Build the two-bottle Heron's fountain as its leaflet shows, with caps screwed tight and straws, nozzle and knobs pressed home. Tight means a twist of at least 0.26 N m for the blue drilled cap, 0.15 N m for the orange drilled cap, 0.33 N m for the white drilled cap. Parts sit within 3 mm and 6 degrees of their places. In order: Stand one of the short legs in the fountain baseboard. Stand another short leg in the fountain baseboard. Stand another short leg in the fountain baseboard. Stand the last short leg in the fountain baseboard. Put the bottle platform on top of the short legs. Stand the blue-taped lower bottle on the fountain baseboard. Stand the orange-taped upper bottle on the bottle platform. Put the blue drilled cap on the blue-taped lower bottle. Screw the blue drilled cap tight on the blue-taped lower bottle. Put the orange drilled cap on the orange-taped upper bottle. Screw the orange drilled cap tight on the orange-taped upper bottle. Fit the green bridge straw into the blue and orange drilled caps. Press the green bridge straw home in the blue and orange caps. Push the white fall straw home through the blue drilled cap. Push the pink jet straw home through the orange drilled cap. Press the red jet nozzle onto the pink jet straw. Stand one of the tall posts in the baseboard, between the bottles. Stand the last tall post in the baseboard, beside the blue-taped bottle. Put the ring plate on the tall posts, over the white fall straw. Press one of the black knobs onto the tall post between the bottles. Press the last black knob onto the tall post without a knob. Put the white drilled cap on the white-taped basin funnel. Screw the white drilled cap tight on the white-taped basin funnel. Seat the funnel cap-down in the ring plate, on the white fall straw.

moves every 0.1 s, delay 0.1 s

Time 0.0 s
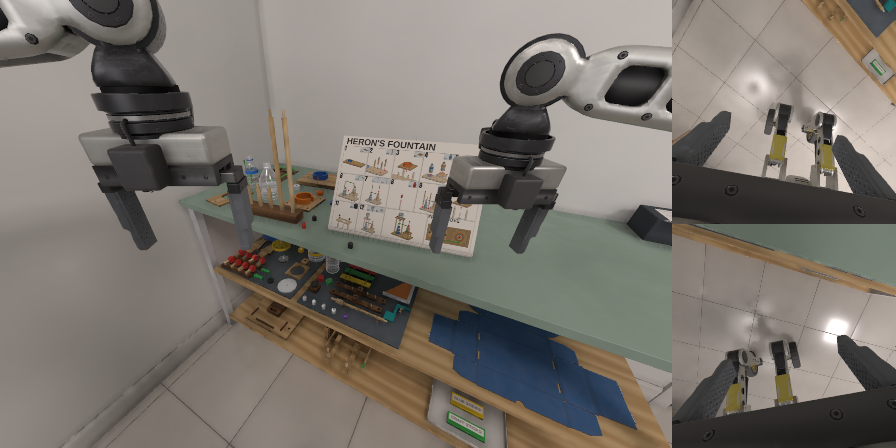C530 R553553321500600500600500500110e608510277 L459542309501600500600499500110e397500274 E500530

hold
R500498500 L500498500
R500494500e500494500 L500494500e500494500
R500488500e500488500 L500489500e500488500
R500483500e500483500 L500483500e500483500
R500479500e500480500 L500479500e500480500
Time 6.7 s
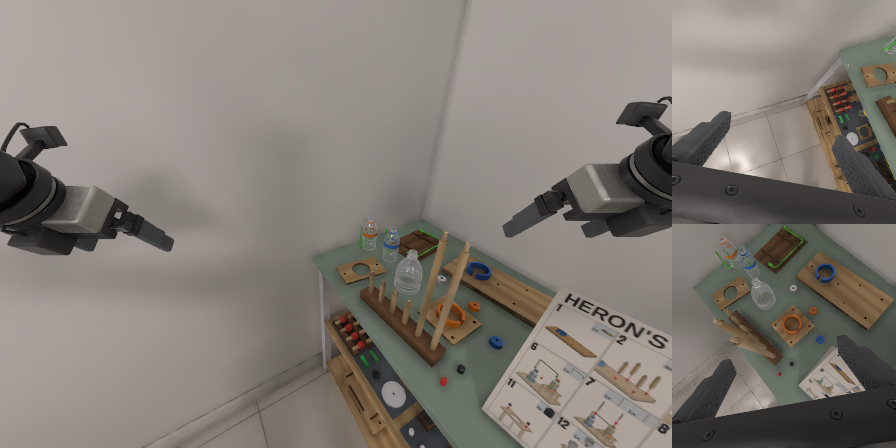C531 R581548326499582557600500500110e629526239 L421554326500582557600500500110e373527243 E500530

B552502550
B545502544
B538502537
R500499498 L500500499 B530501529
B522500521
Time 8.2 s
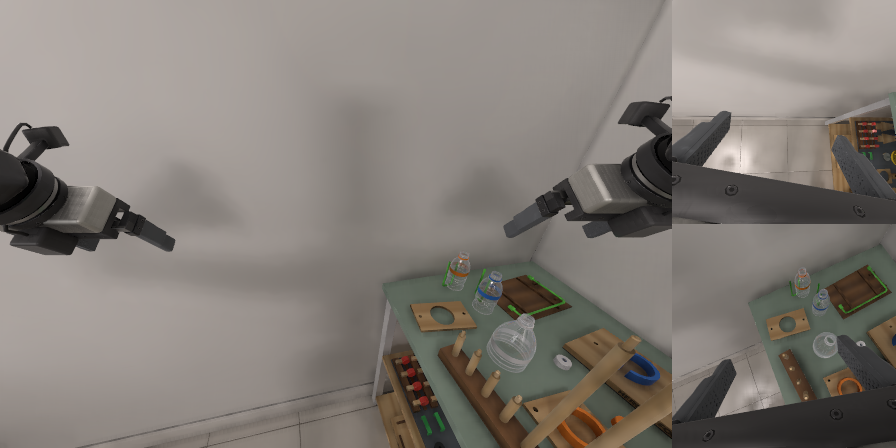C530 R581548326499582557600500500110e629527246 L421554326500582557600500500110e373527244 E500530

R500500500
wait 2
E497501
E479505
E449511
E415519
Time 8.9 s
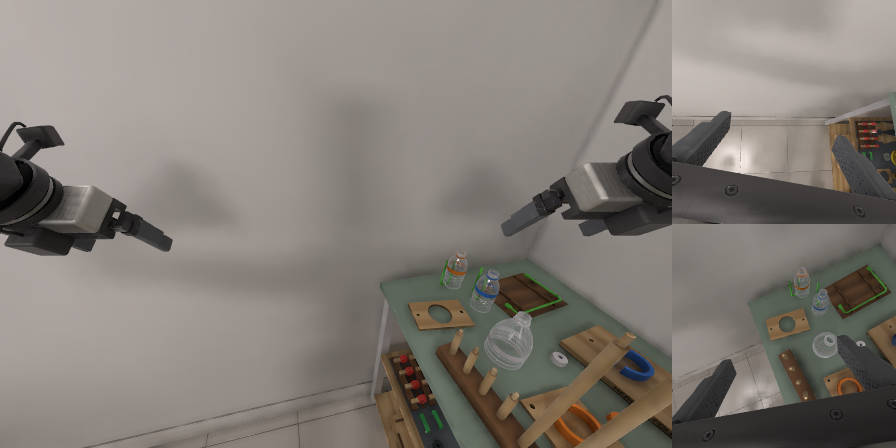C531 R579548328498582557600500503110e628527248 L419554324499582557600500502110e373527242 E499531

E389525
E377527
E383526
E405521
E440513
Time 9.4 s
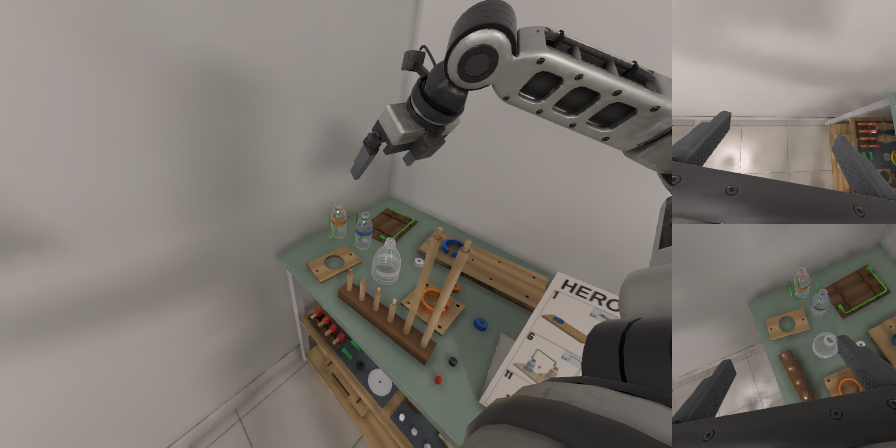C538 R514545355468582548584500555110e598524313 L380551268469582548584500554110e384524173 E467538

hold
hold
hold
hold
hold
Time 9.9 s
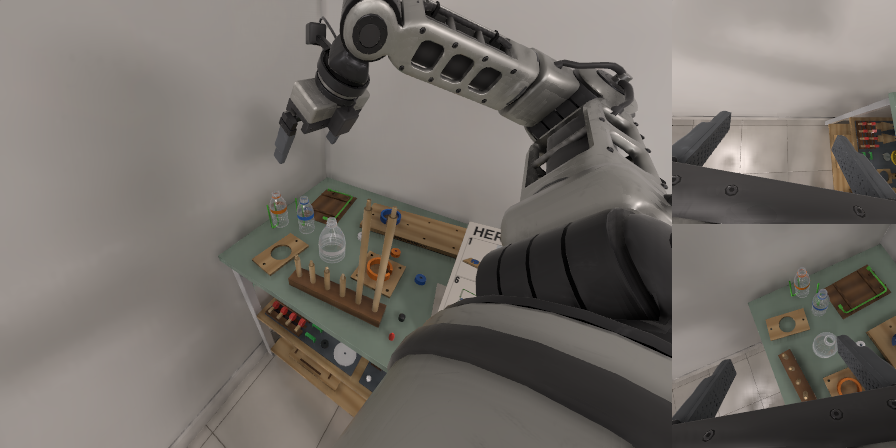C540 R488544355459582540570500571110e578523332 L374550242460582541571500571110e398523150 E455540

hold
R506507508500494500460
R512516516500488499460
R516526521500484499460
R516533522500482499464
R512539519500482499500
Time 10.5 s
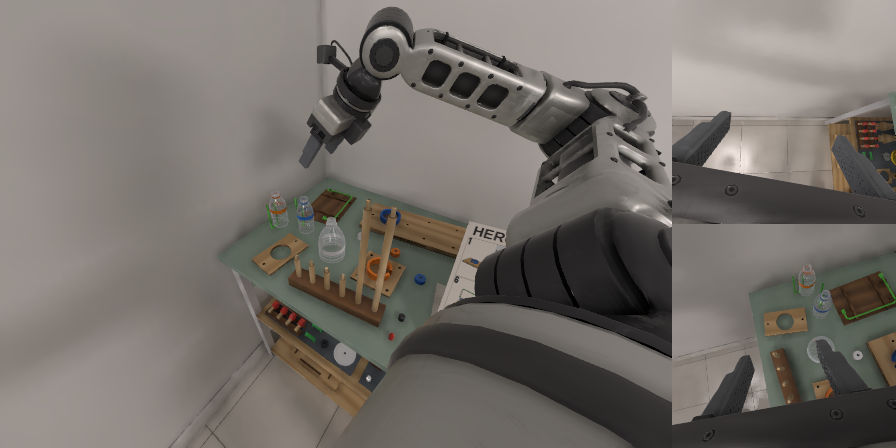C540 R493553362453582532556500583052e584528328 L374550242460582541571500571110e398523150 E455540

R507543514500481499500
R501547507500480499500
R496548501500480499500
R491547496500480499500
R487546492500481499500
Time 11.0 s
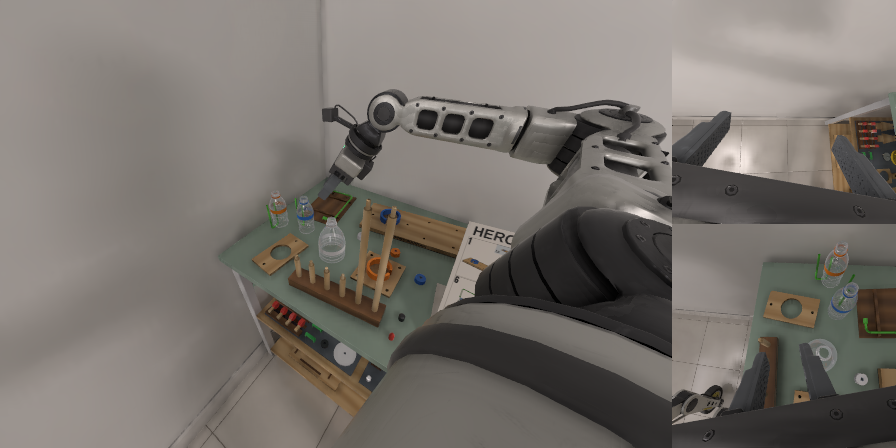C540 R494578367446584512522500598034e587532326 L374550242460582541571500571110e398523150 E455540

R485545489500481499500
R483544486500481499500
R482543485500481499500e475500516 Le500500501
R482540485500482499500e472501516
R484534489500485500500e473504514
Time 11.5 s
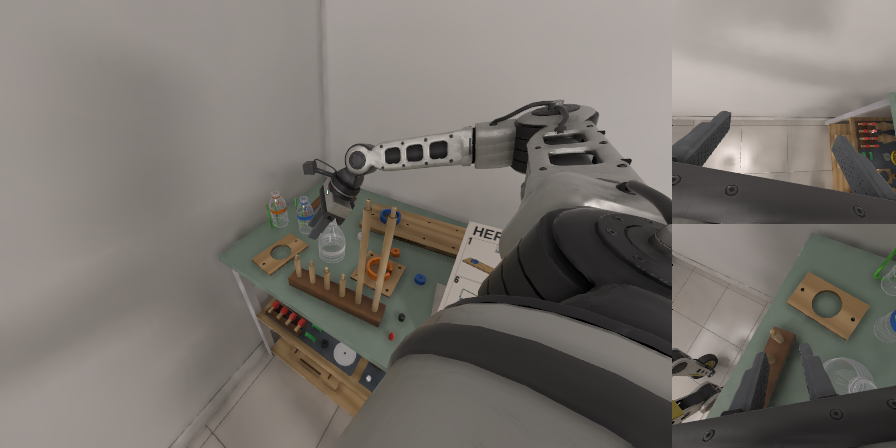C540 R485602360447585492485500599034e577532333 L374550242460582540571500571110e398523150 E455540

R488528492500489500500
R493515496500494500500
R497505498
hold
hold
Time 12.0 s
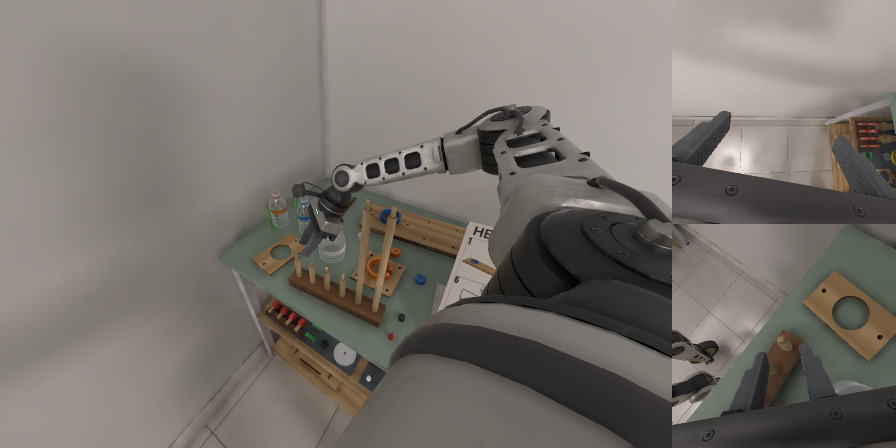C540 R480612357449585484472501596034e567534338 L374550242460582540571500571110e398523150 E455540

R496509499501499500500
R491518497
R487524495
R486524495
R488520496
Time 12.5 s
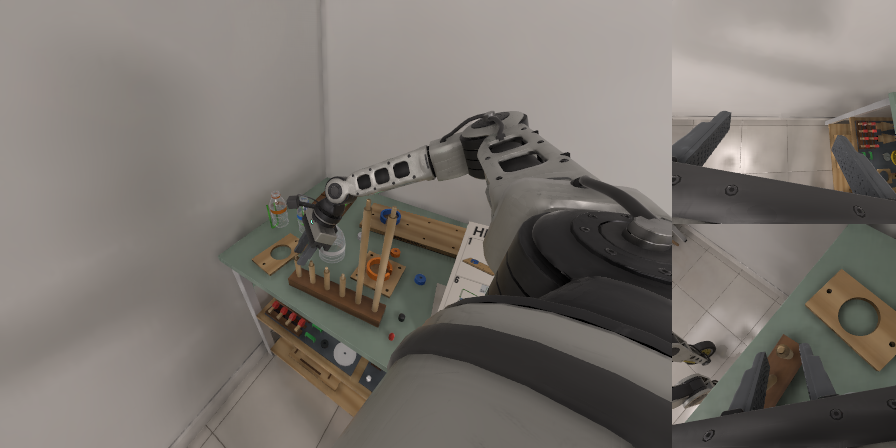C540 R476620355449585484471500596034e563537340 L374550242460582540571500571110e398523150 E455540

R491514497
R496507499
R499502500
hold
hold
R500500500500499499466
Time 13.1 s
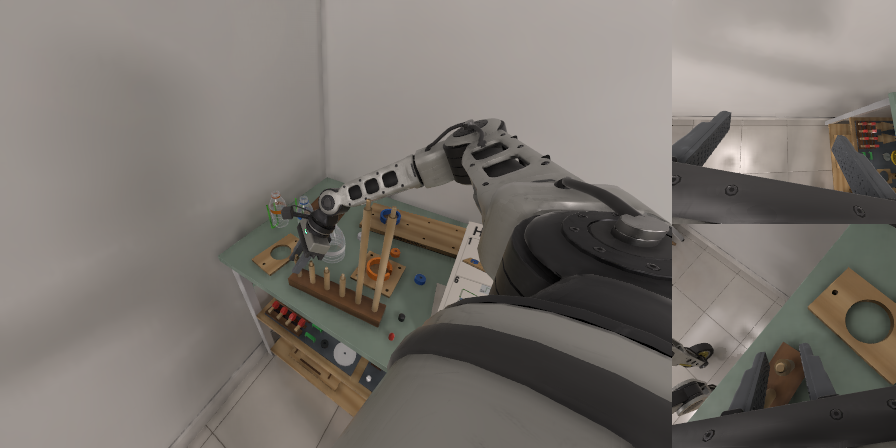C540 R473625354449585485471500596034e557540341 L374550242460582541571500571110e398523150 E455540

hold
R500500500500500500500
hold
R500494500
R501484501
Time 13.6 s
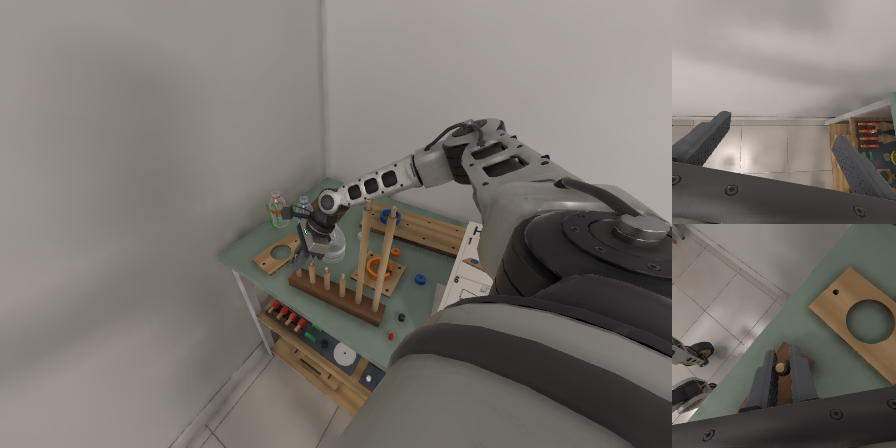C540 R473625354450585484470500595013e557540341 L374550242460582540571500571110e398523150 E455540

R508476505498500500500
R520473512495500500500
R531474518494501500500e523490493
R538477521494502500500
R541481521495506500500
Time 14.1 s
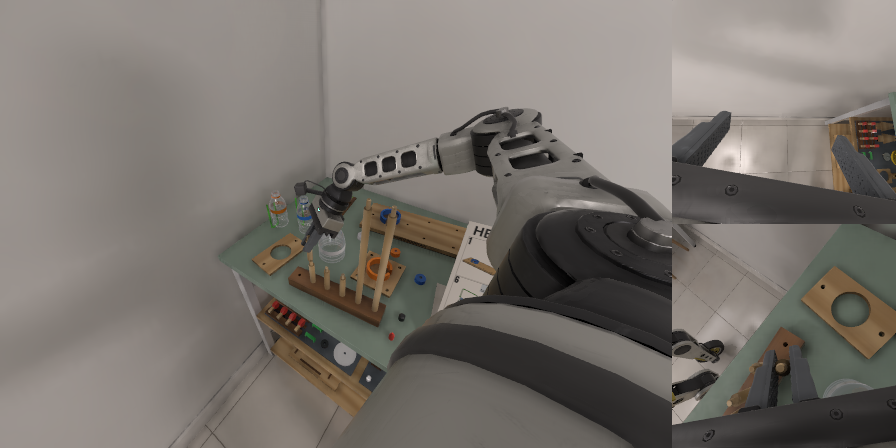C540 R483612360449584479472506596013e565535339 L374550242460582541571500571110e398523150 E455540

R544484521496513499500
R545485521497519498500
R546488520497522497500
R547491520497523497500
R548493520498524497500
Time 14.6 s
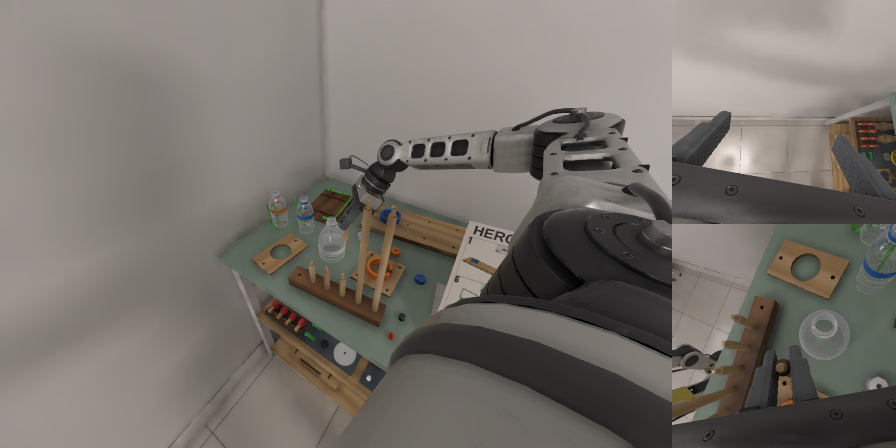C540 R508604372447584490502514599013e583534330 L374550242460582541571500571110e398523150 E455540

R549494520499524496500
R549496520500524496500
R550499520500525496500
R551501520500525496500
R551503519500524496500
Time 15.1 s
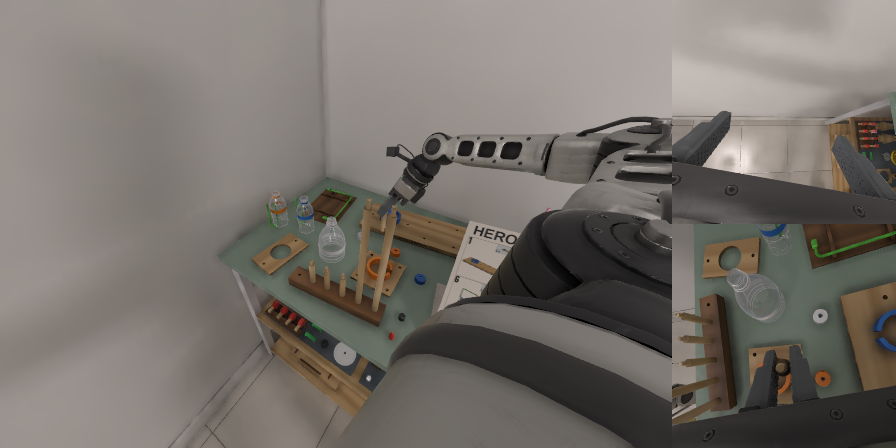C540 R535601383453588512548513587013e596533317 L374550242460582541571500571110e398523150 E455540

R551504519501524497500e511502485 Le500499500
R551506519502525497500e509502487
R551507519502525496500e507500489
R551509518502524496500
R550510518502524497500
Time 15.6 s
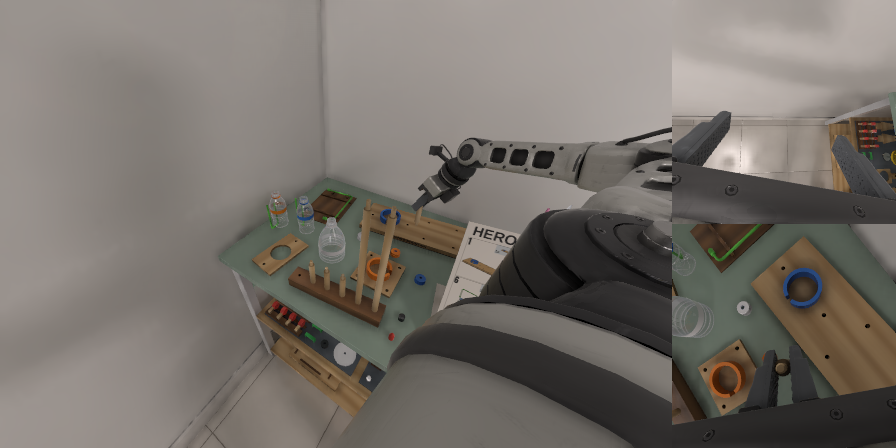C540 R563605393470589533583508556013e601534310 L374551242460582540571500571110e398523150 E455540

R545511517503522497500
R538510515503518498500
R527507510502512498500
R512503505501506499500
hold
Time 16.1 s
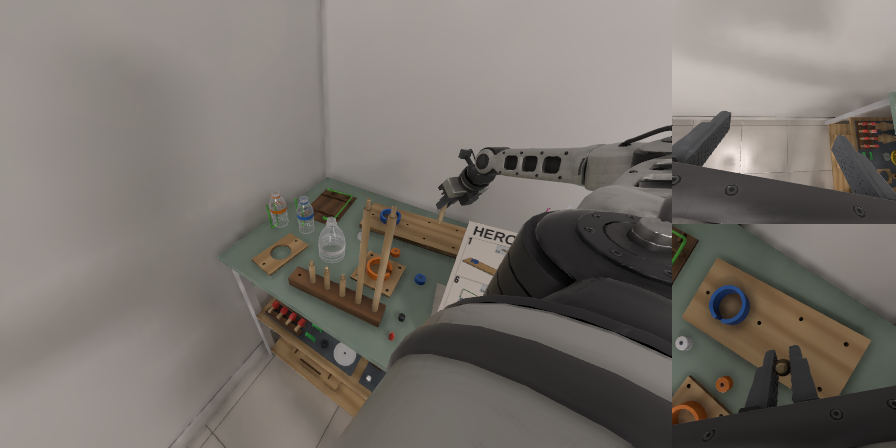C540 R583610400486589544596503526013e601533310 L374550242460582541571500571110e398523150 E455540

hold
hold
R512504504501505500500
R524509508502511499500
R533513511502516499500
R537515513503519499500
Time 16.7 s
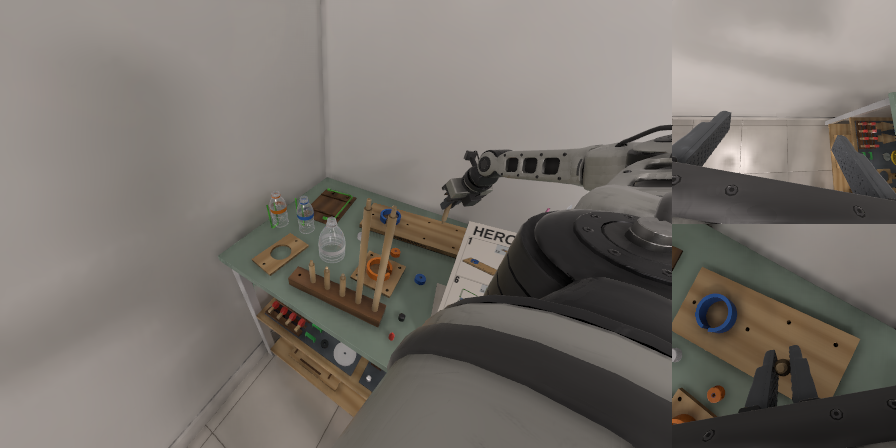C540 R589611402490588546598502518013e600533311 L374550242460582541571500571110e398523150 E455540

R537516513504520499500
R533517512504519499500
R523516507503515499500
R512513502502510499500
R505508500
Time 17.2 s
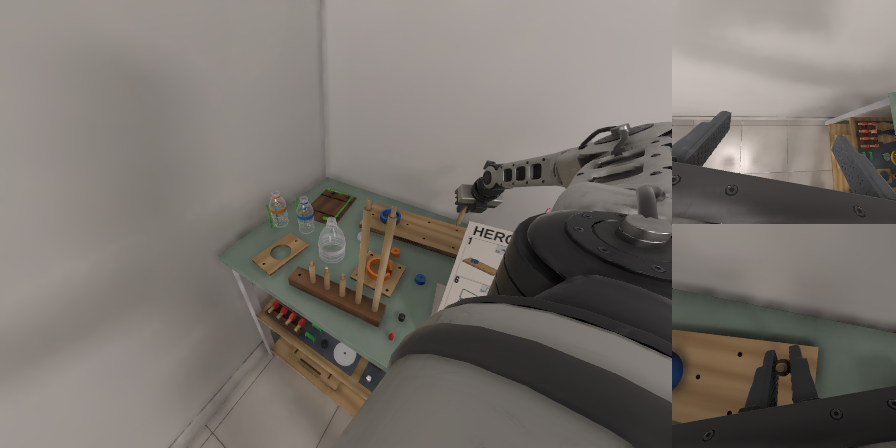C540 R606620408508585552599501484013e594534319 L374550242460582541571500571110e398523150 E455540

hold
hold
R500500500
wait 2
R500502500501501500500
R499505500
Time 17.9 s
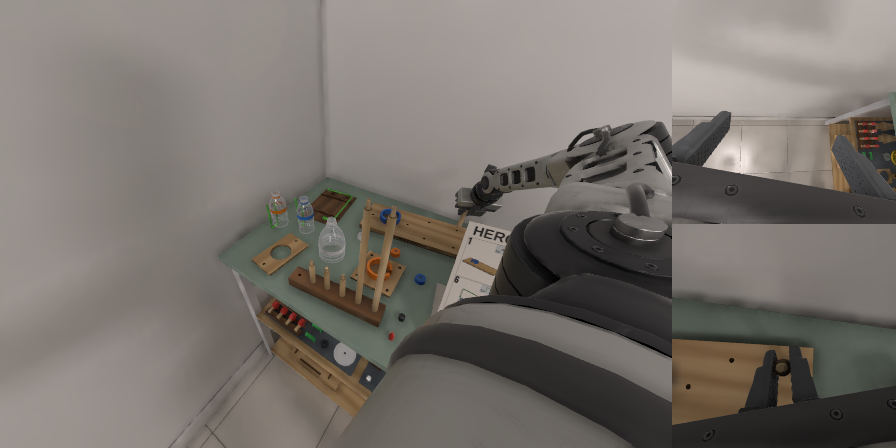C540 R607622408510585552598500480013e592535321 L374550242460582540571500571110e398523150 E455540

R499507500
R500507500
R501505499
R501502498
R501501500
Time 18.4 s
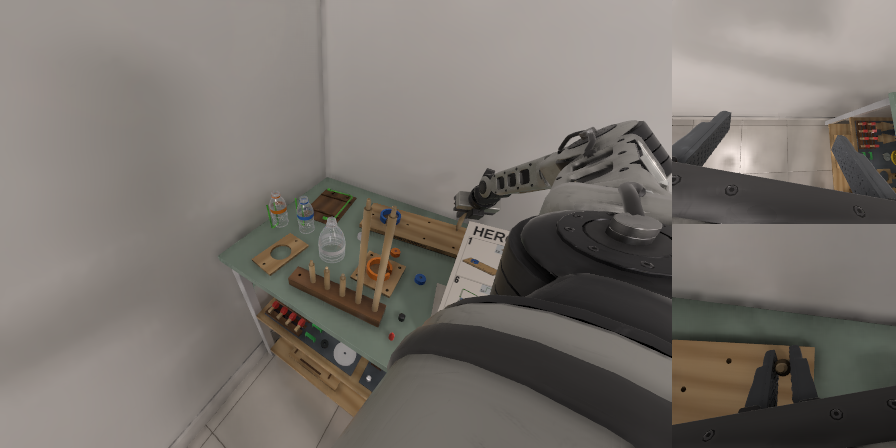C540 R607625408511584553598500479013e591536323 L374550242460582541571500571110e398523150 E455540

R500501502
R499501502
R498501500
R499501500
R500502500
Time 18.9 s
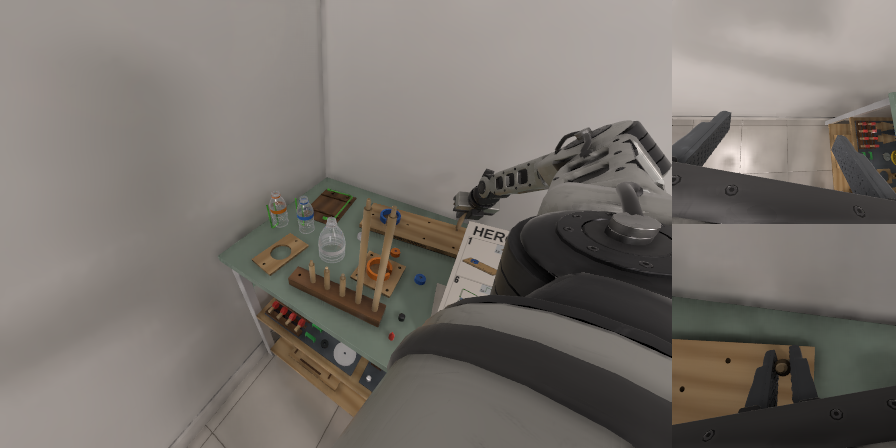C540 R607626408511584552598500479013e590536323 L374550242460582541571500571110e398523150 E455540

R500502500
hold
hold
R500505500
R500509500
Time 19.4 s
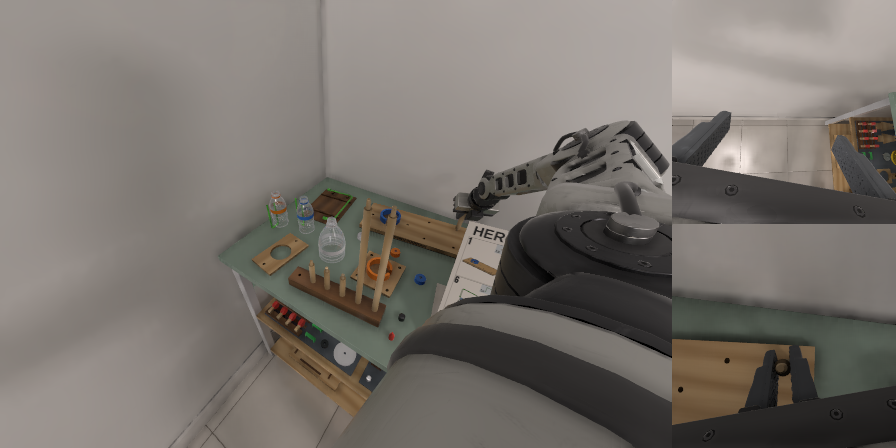C540 R607626408511584552598500479013e590536323 L374550242460582541571500571110e398523150 E455540

hold
R500502500
hold
hold
R500502500499500500518
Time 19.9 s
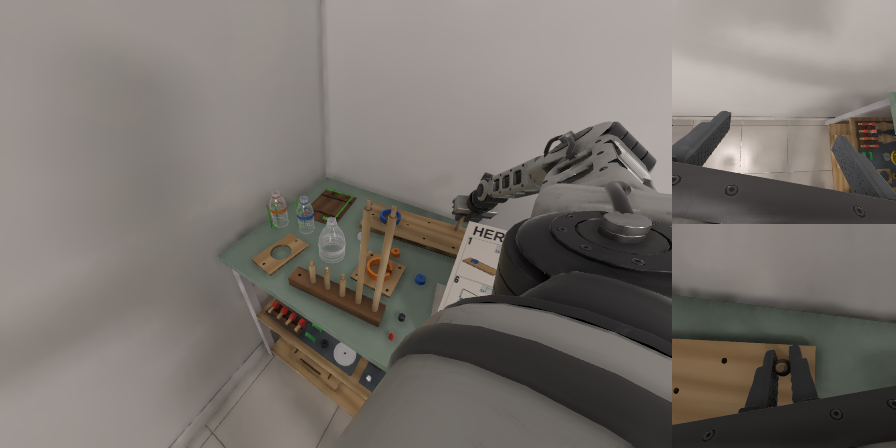C540 R607628409511584553598500479013e588537325 L374550242460582541571500571110e398523150 E455540

hold
R500501500
hold
hold
hold
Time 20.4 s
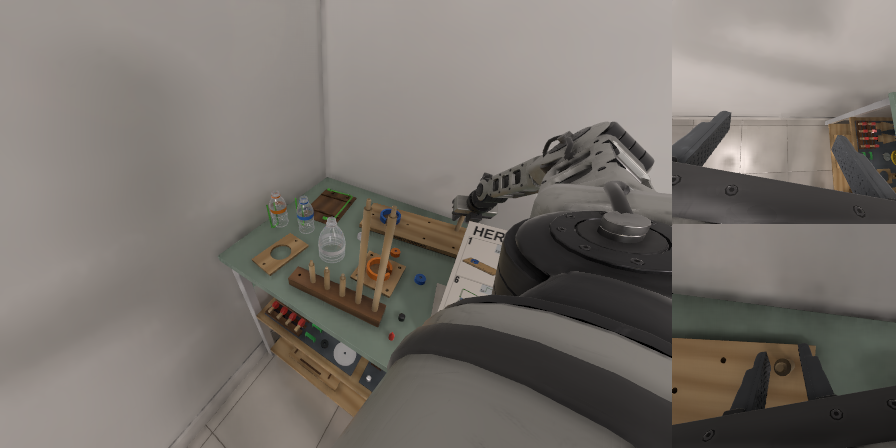C540 R607629408511585552598500479031e588537325 L374550242460582541571500571110e398523150 E455540

R499493495
R498485490
R498481488
R497476488e520488477 Le500501500
R497464487
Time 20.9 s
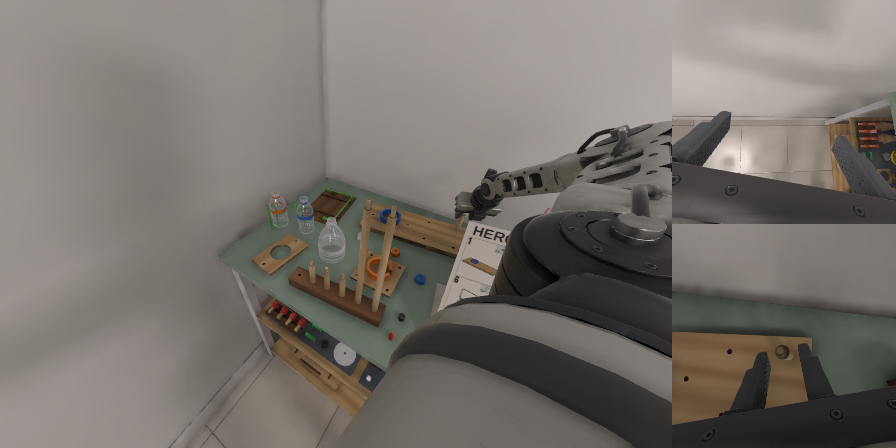C540 R606622404511585552598500479031e595534318 L374550242460582541571500571110e398523150 E455540

R498452488500500500500
R499447493
R499448498
R500449501
R500449502
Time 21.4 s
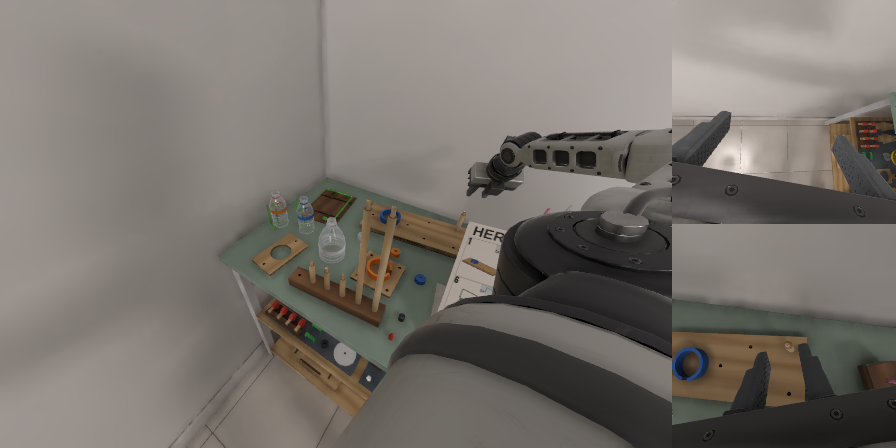C540 R605596400511585552598500479031e605527304 L374551242460582540571500571110e398524150 E455540

R500449503
R500453504
R501461504
R501473503
R500488502
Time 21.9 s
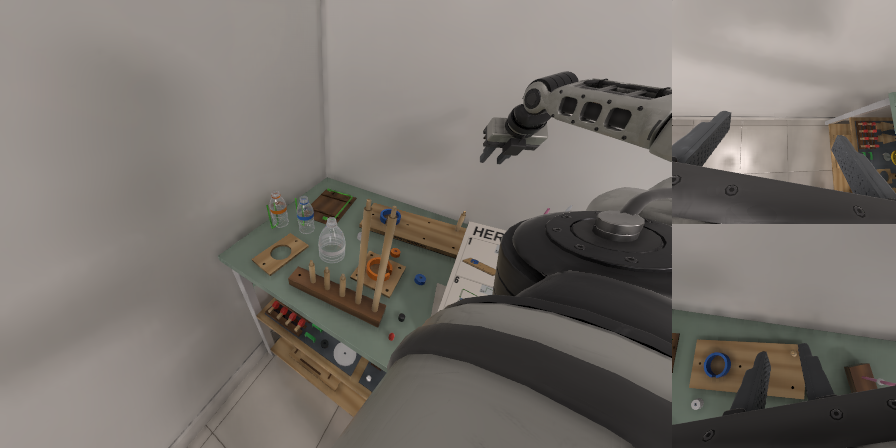C540 R606571402511585552598500479031e606524301 L374550242460582540571500571110e398524150 E455540

R500497501
hold
hold
B500500499
B500500497
B500500493
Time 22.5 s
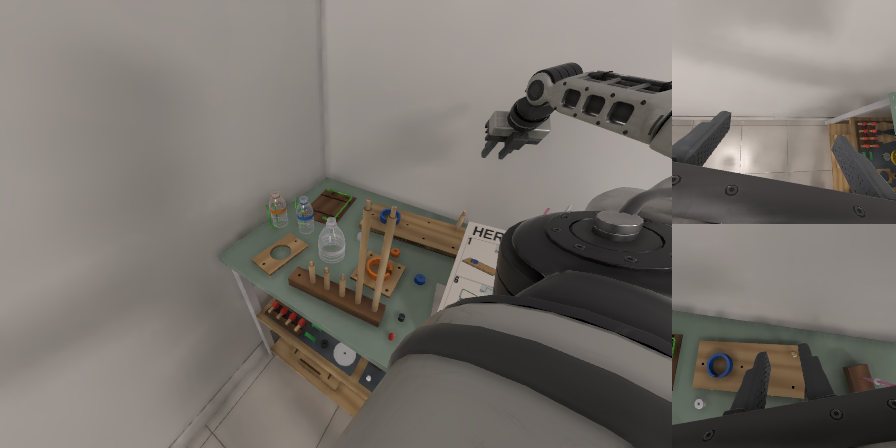C540 R606569402511585552598500479031e605524302 L374550242460582541571500571110e398524150 E455540

B500500489
B500500485
B500500481
B500500477
R501500500 L500500501 B500500474
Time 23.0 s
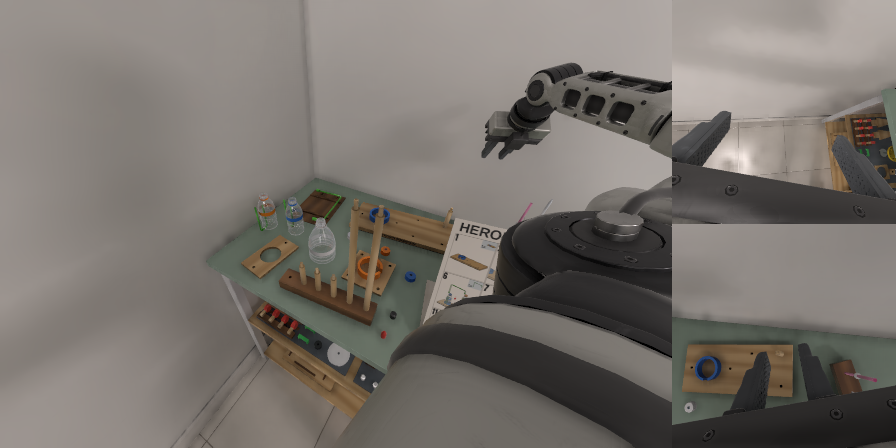C540 R606569402511585552598500479031e605524302 L374551242460582540571500571110e399524149 E455540

B500500470
B500500466
B500500462
R501500499 B500500459
B500500456
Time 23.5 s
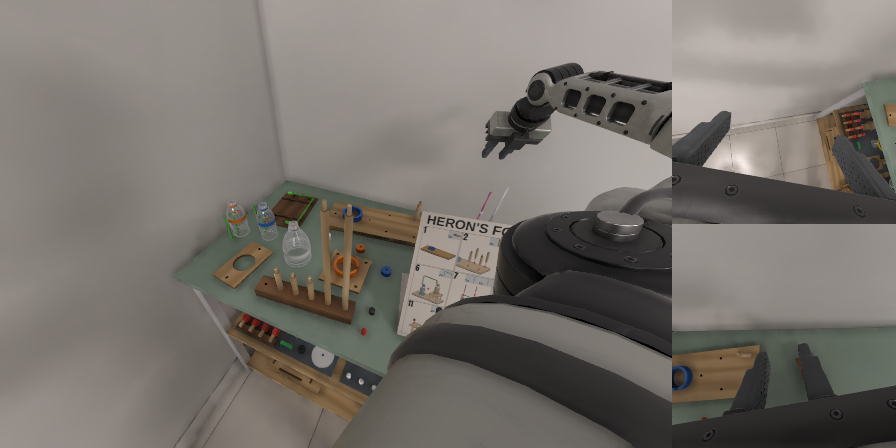C540 R606569402511585552598500479031e604524303 L374551242460582540571500571110e399523149 E455540

B500500453
B500500449
B500500446
B500500443
B500500440
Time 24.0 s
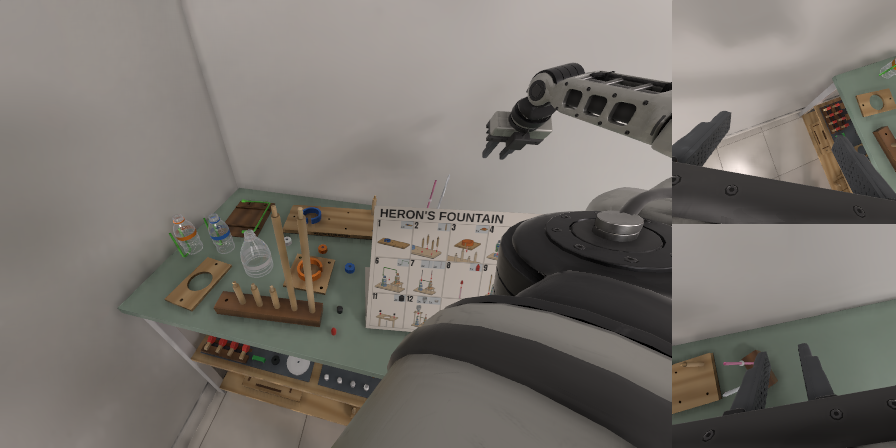C540 R606569402511585552598500479031e604523303 L374551242460582540571500571110e399523148 E455540

R501500500 B500500437
L501500501 B500500435
B500500432
B500500430
B500500428
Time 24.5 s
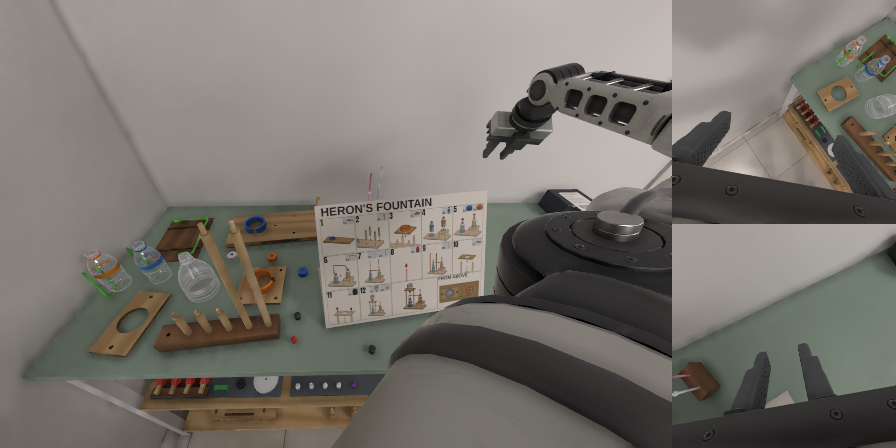C540 R607569402511585552598500479031e603523304 L375551243460582540571500571110e400523148 E455540

B500500426
B500500423
B500500421
B500500420
B500500419
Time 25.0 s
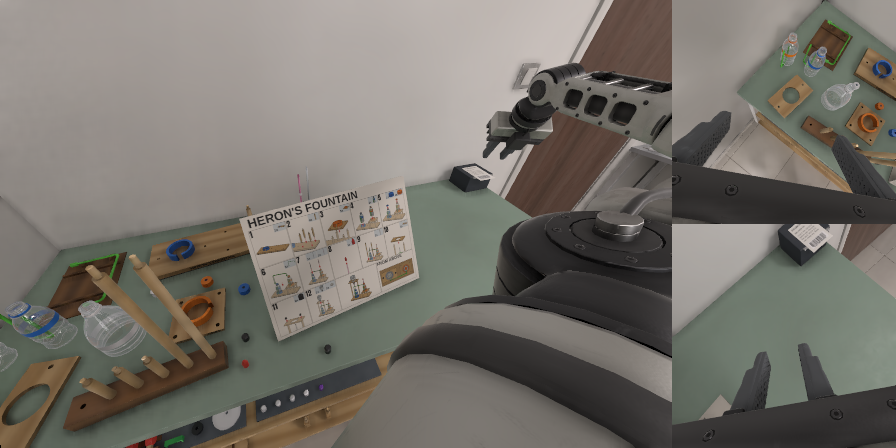C540 R607569402511585552598500479031e603523304 L375551243460582540571500571110e400523147 E455540

B500500418
B500500416
R501500499 B500500415
B500500415
R500500500 B500500415
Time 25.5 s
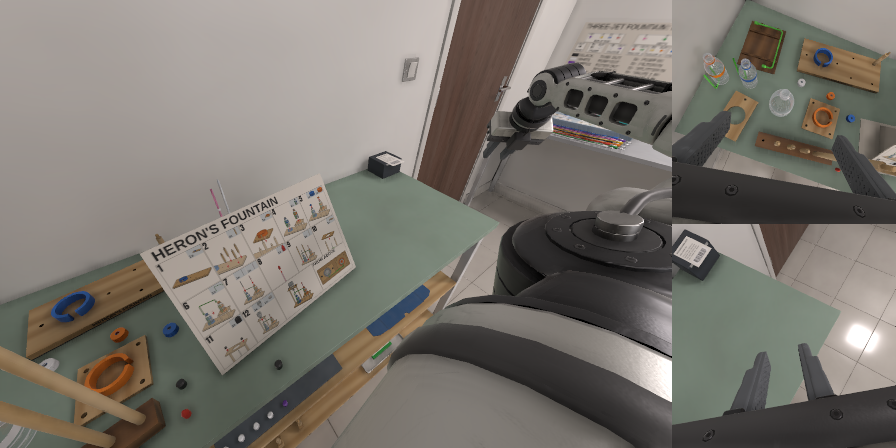C540 R607569402511585552598500479031e603523304 L375551243460582540571500571110e400523147 E455540

B500500414
B500500413
B500500413
B500500414
B500500414
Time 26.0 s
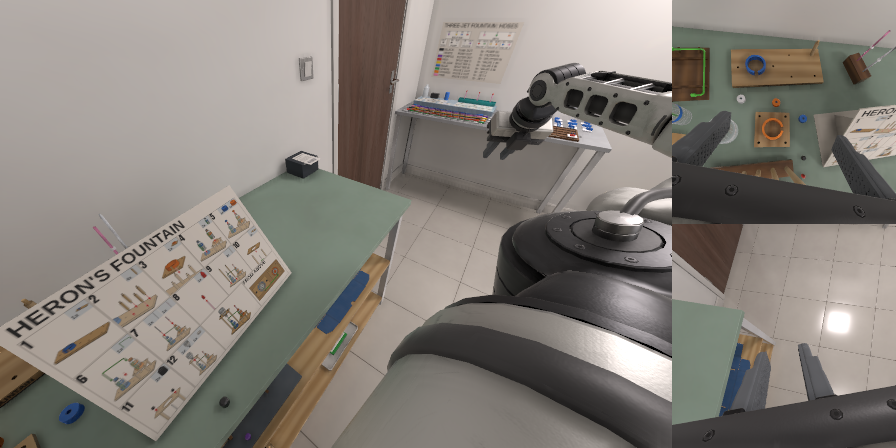C540 R607569402511585552598500479031e603523304 L375551243460582540571500571110e400523147 E455540

B500500414
B500500415
B500500416
B500500417
B500500418
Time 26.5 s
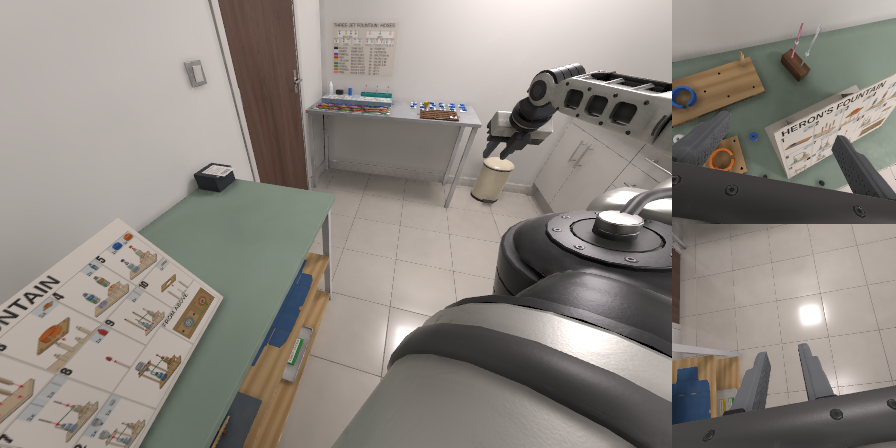C540 R607569402511585552598500479031e603523304 L375551243460582540571500571110e400523147 E455540

B500500420
B500500421
B500500422
B500500424
B500500427
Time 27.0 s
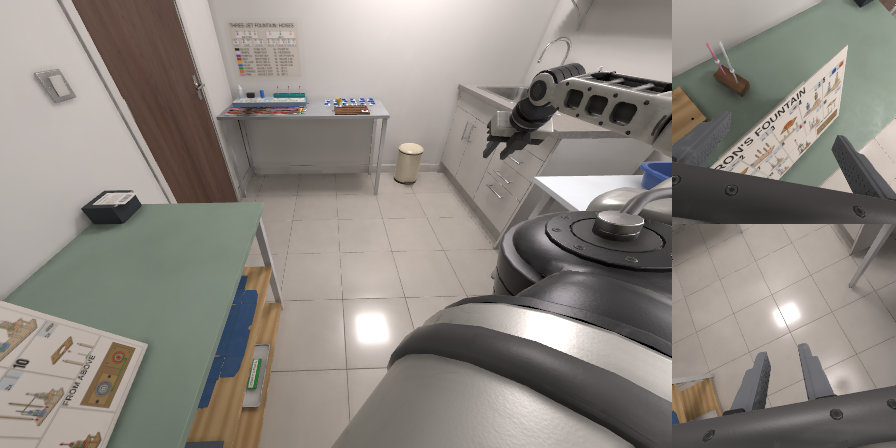C540 R607569402511585552598500479031e603523304 L375551243460582540571500571110e400523148 E455540

B500500429
B500500431
B500500433
R499500500 B500500436
B500500439
